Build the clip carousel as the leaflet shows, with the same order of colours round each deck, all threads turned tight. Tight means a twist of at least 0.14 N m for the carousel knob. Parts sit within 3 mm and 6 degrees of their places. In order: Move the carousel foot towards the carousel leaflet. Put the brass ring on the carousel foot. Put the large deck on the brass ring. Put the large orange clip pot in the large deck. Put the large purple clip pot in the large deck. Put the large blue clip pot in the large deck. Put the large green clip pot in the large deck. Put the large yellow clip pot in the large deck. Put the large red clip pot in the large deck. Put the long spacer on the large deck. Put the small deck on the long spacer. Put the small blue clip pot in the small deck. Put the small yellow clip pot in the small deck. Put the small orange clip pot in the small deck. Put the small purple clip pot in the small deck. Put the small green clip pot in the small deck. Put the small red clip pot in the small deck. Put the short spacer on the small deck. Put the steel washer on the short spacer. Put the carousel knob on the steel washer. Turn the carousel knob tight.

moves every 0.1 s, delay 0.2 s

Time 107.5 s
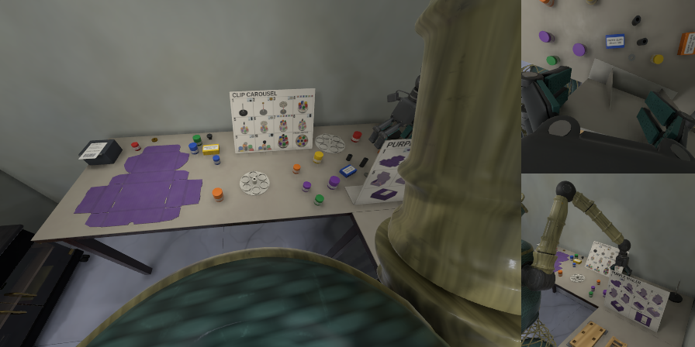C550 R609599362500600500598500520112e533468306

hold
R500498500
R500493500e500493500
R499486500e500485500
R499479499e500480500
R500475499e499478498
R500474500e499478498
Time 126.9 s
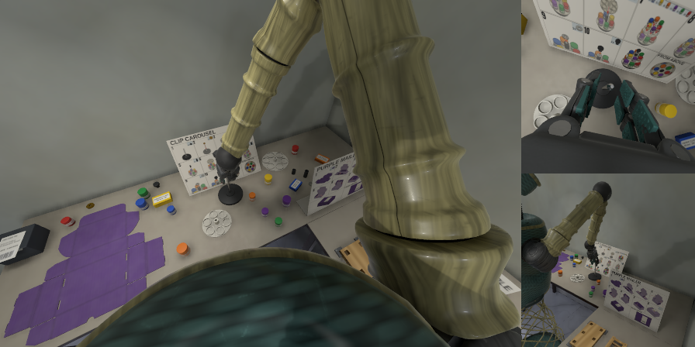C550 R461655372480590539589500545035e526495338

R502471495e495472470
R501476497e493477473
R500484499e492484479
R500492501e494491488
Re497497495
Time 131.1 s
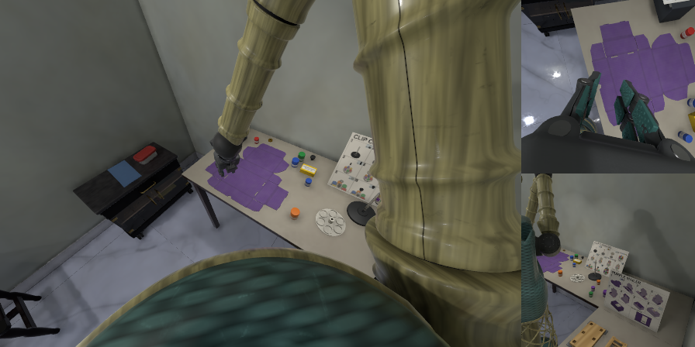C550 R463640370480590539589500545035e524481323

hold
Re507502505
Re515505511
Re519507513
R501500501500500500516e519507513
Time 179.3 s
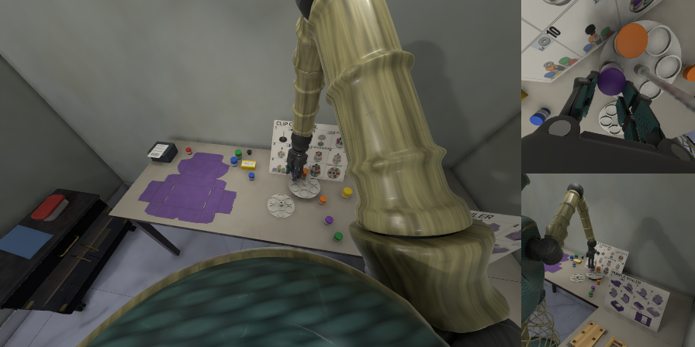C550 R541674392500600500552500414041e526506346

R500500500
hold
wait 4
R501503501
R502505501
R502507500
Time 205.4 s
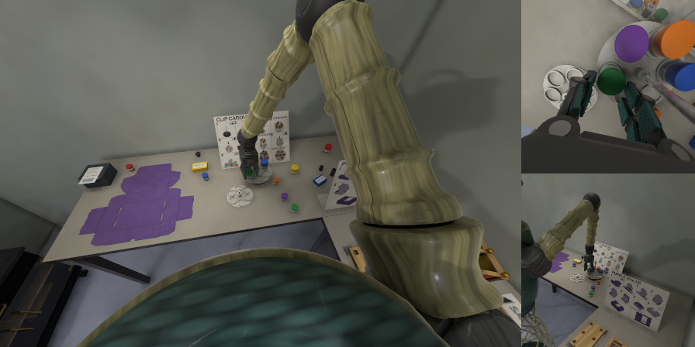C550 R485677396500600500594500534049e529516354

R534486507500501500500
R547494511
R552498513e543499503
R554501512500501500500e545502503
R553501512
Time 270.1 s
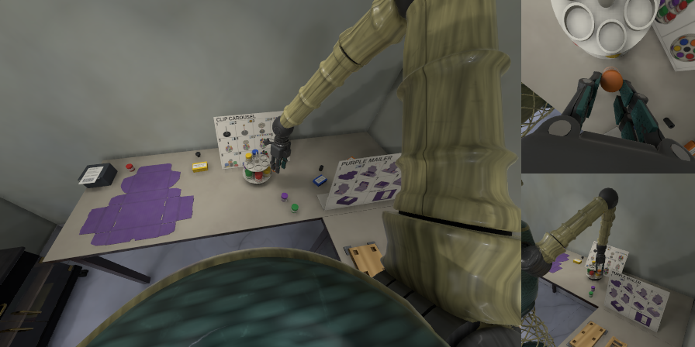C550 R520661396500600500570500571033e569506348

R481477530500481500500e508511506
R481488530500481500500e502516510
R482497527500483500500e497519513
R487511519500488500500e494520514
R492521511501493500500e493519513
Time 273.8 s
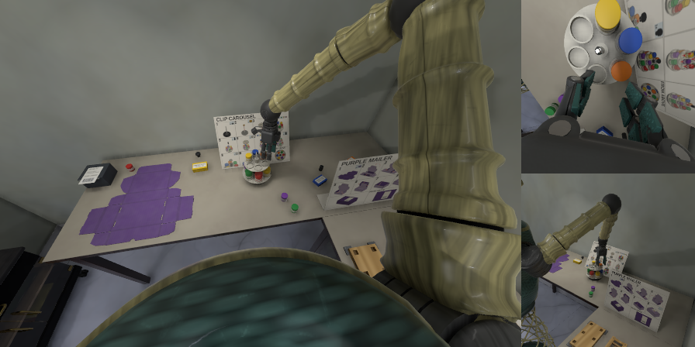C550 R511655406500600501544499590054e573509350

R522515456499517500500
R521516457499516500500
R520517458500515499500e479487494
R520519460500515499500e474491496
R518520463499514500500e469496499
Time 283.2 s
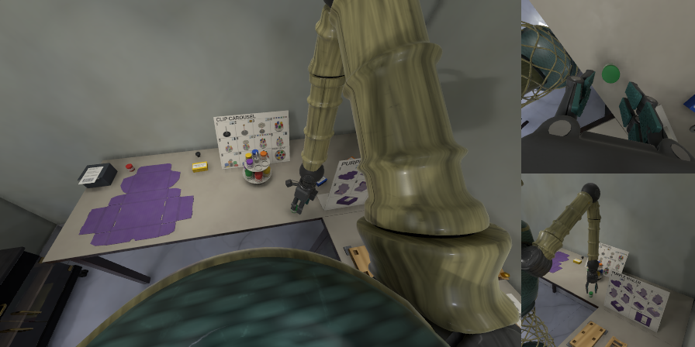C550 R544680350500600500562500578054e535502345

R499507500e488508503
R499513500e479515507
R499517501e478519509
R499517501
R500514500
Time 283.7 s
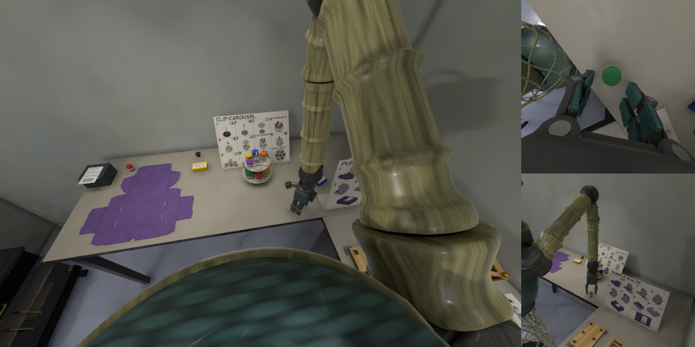C550 R544683350500600500562500578054e530506347

R500508500
R500503499
R500501499
hold
R500500500500500500475
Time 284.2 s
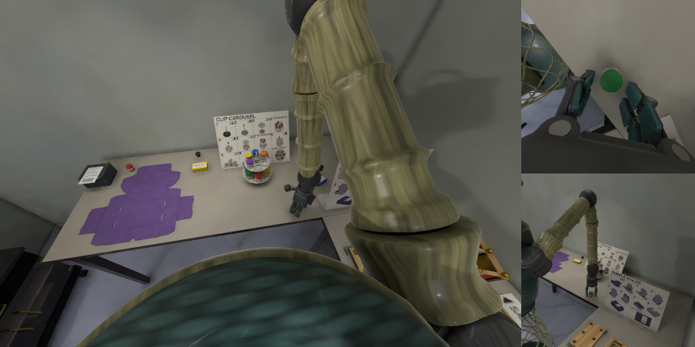C550 R544689350500600500562500578054e524513350

hold
hold
hold
hold
hold
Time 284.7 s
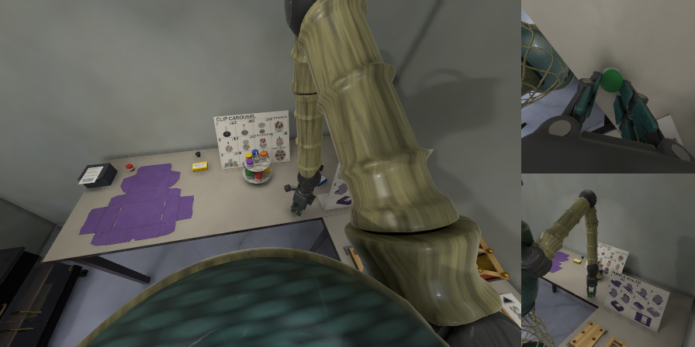C550 R544689350500600500562500578033e523513350

R500490500
R498479502
R493471510
R486468520500499500500
R480469530e581475488
R476472536500499500500e570487491
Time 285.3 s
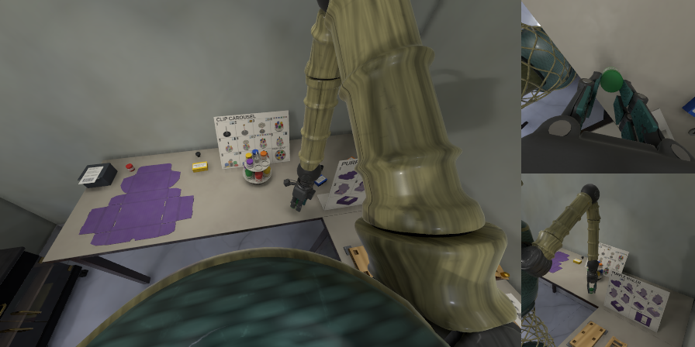C550 R541677355500600500562499579033e542500345

R473474540e551496495
R472475541500499501500e536501498
R472477541500498501500e525504500
R473478540e516507502
R473478540500499500500e510507504
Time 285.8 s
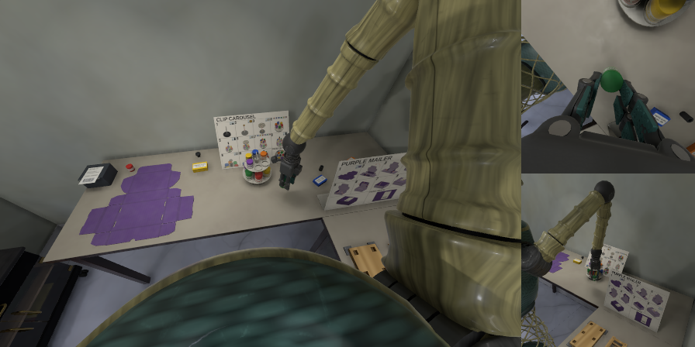C550 R527663376500600500560500580033e568498342

R472478540501499500500e505508506
R473480539501499500500e499509507
R475484536
R480493529500499501500
R486503520
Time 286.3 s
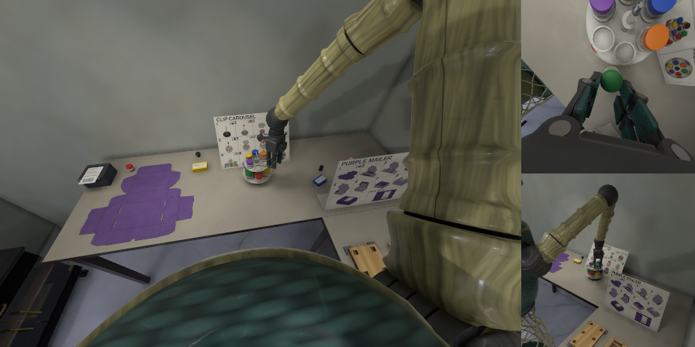C550 R512652397500600500558500581033e570503345

R493511510501499500500
R498512503
R500508499
hold
hold
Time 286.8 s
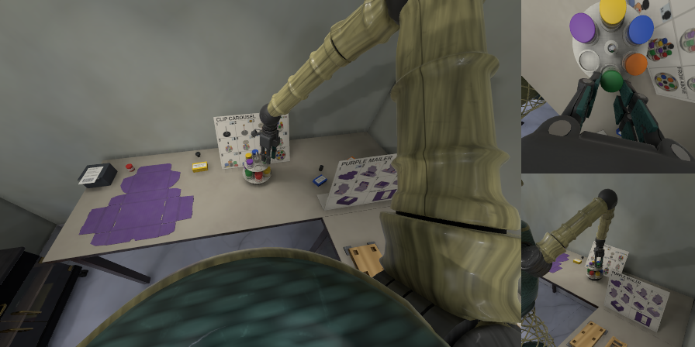C550 R509656403500600500557500582033e567507349

hold
hold
R500503499
R500506498
R499508498
R499507499
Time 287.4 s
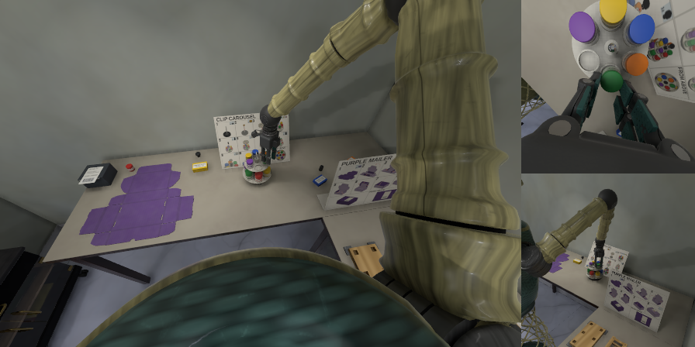C550 R509657403500600500557500582033e566508350

R499504500
R500501500
hold
hold
R499500499500500500510
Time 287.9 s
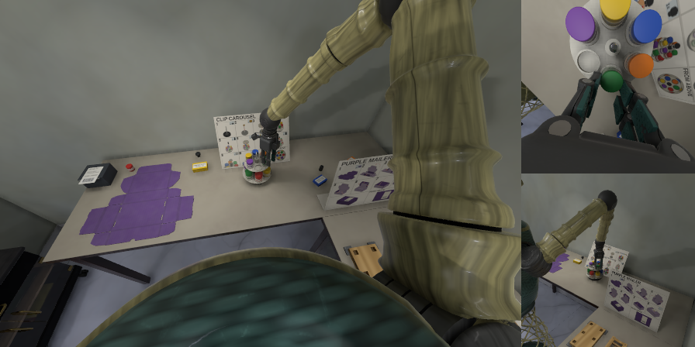C550 R509660402500600500557500582033e565509351

R499500499500500500508
hold
hold
hold
hold
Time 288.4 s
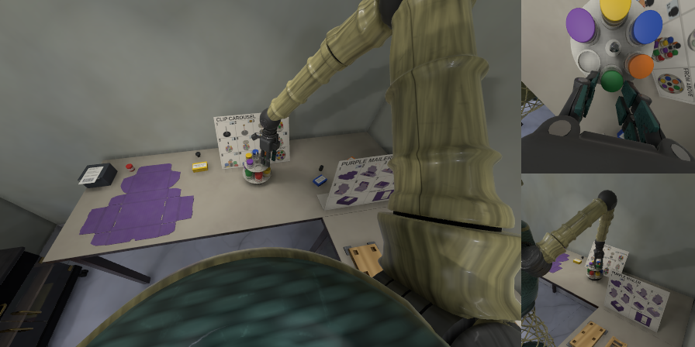C550 R509660402500600500557500582041e565509351

R500493500
R500485500
R500476500
R500471500e513487489
R500470500
R500472500
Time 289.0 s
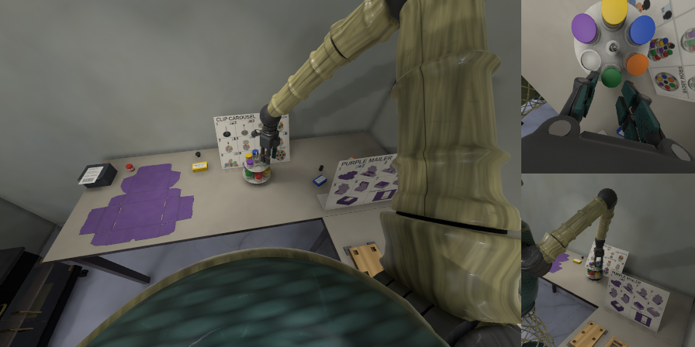C550 R509652402500600500557500582041e568504347

R499478500
R499485500
R500493500
hold
R500500500
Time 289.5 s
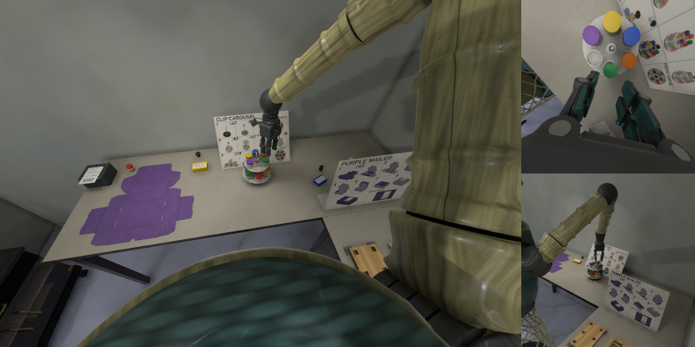C550 R509640402500600500557500582041e572499343

hold
B500500501
B500500509
B500500524
R498500500 B500500541
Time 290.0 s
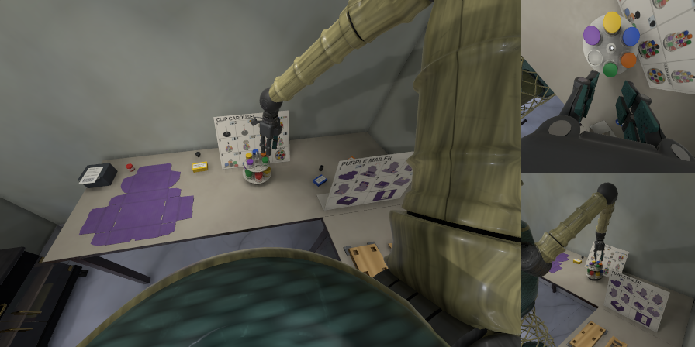C550 R509640402500600500557500582041e571499343

R496500500 B500500554
B500500562
B500500566
B500500565
R499500500 B500500559
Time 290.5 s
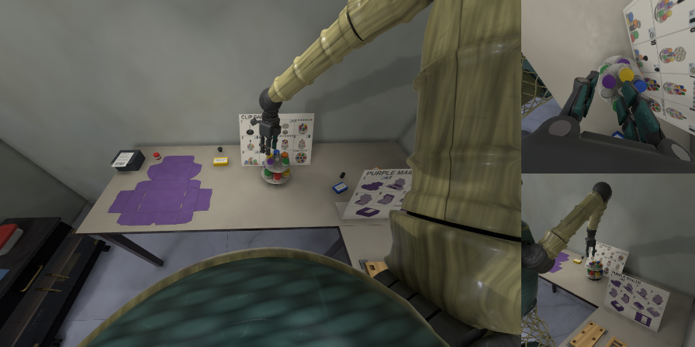C550 R508640402500600500557500582041e568499344

B500500548
R501499499 B500500533
B500500517
B503500510
R502500500 B508500516
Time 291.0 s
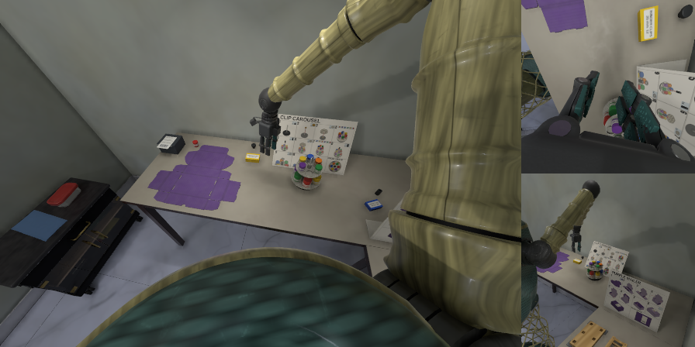C550 R508640402501600500557500582041e571499342

B515500531
R497502502 B521501545
R496501502 B527501557
R497500500 B531502564
B533502570
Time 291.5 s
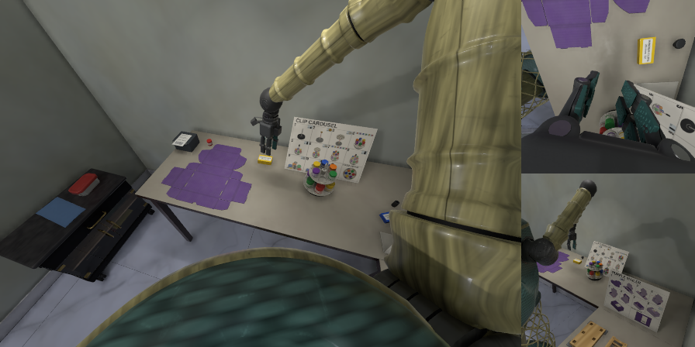C550 R508640402500600500557500582041e571499343

B534502572
B533502570
B531502565
B527502557
B522501545
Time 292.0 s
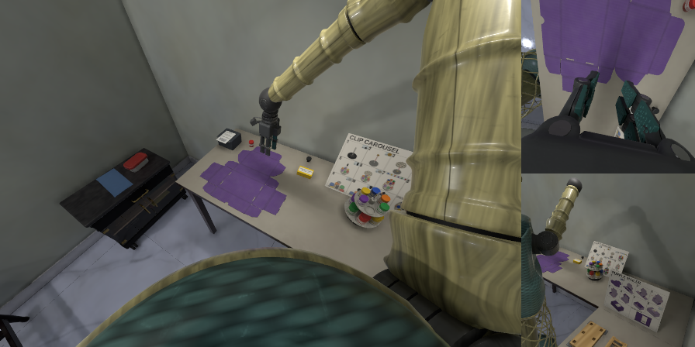C550 R508640402500600500557500582041e568499345

B516501531
R502498498 B509501517
hold
R503498498
R502499499
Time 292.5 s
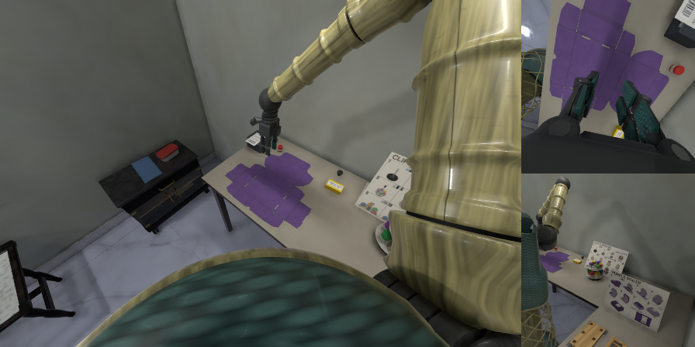C550 R508640402501600500557500582041e571499342

hold
hold
hold
hold
R503499507500503500513 B500500500
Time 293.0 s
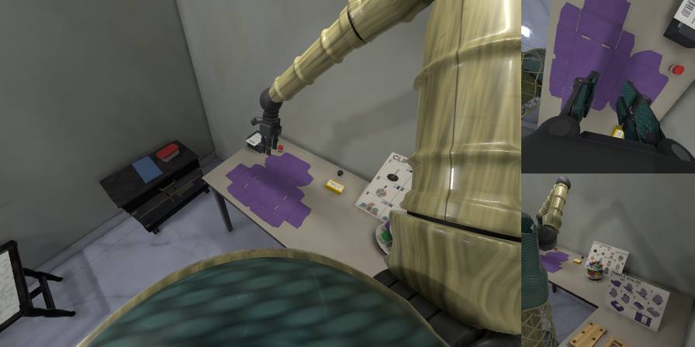C550 R509640402500600500557500582041e572499342

R506500516500507500500
R510508526500511500500
R513517534500515500500
R516524540500518500500
R517528543500519500500e495530521
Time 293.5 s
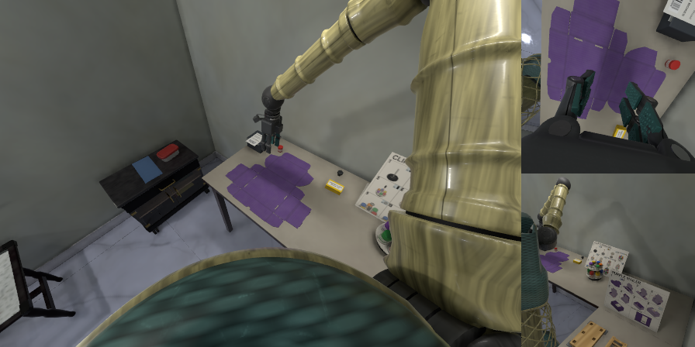C550 R511641409500600500565500576054e571501344

R517529544501519500500e495533522
R518529544501519500500e493534521
R517528543501519500500e492536520
R517529543501519500500e492538519
R516529543501519500500e491539518
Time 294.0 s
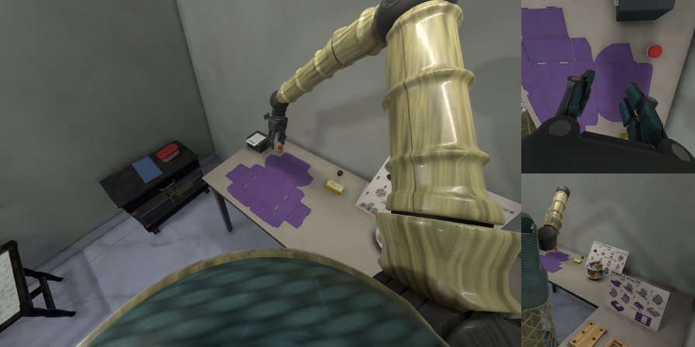C550 R521656432500600499587501548054e568518356

R516528541501518500500e491541518
R514528536501516499500e492540515
R511527529501513499500e492538513
R506524517501507500500e494527508
R502519506501503500500e496517505
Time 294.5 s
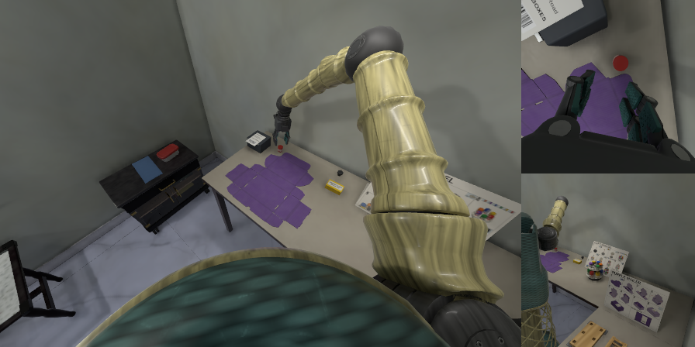C550 R530673456500600499599500514054e563545367

R500510501
hold
hold
hold
hold
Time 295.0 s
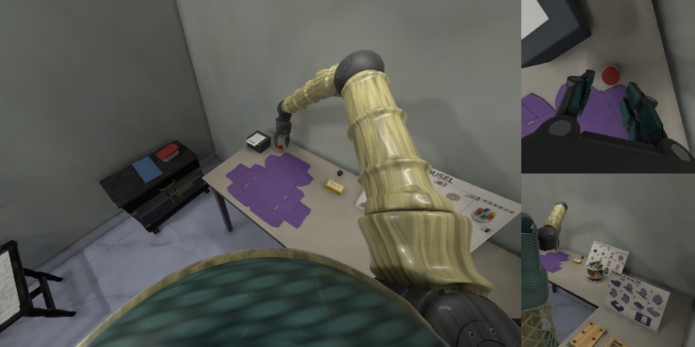C550 R531680459500600500600500509054e562550368

R500506499
R500513498
R500517498
R500517499
R500514499
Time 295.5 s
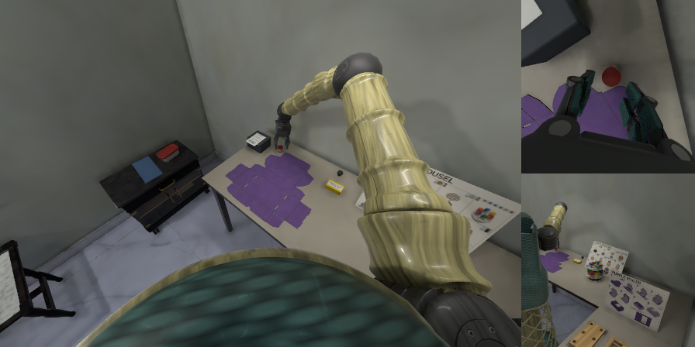C550 R531684459500600500600500509054e562552369

R500509500
hold
hold
R499499499500500500475
hold
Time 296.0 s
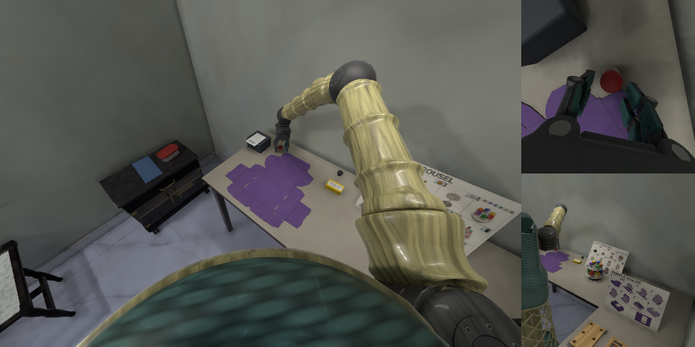C550 R532689459500600500600500509054e561556370

hold
R500500500
hold
hold
R500490500
R500480498
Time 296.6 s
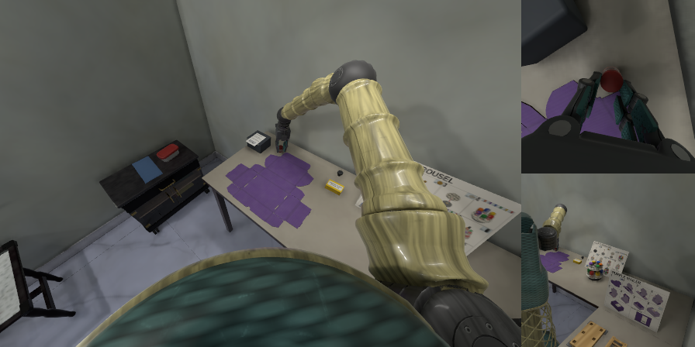C550 R531689459500600500600500509033e561556370

R501471487
R502467475
R502464466
R503465460e514451481
R504466458e515453479
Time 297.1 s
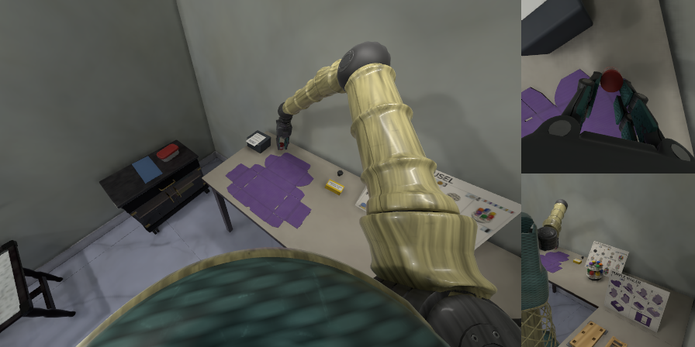C550 R532678453500600501600500509033e563543366

R504466458
R504465458
R503466458
R503466458
R503466458
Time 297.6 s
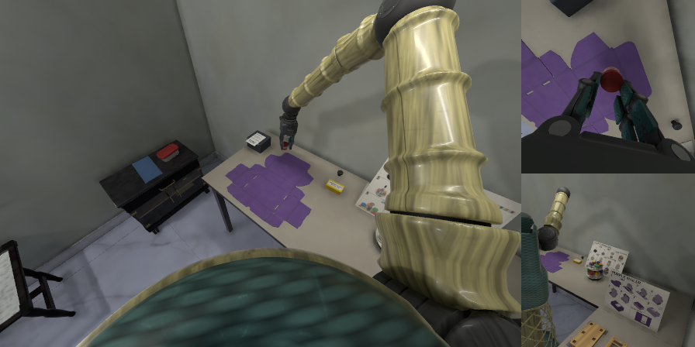C550 R534657429500600501600500509033e571511351

R504466458e512462469
R503467458
R503471461
R503477466
R502487475
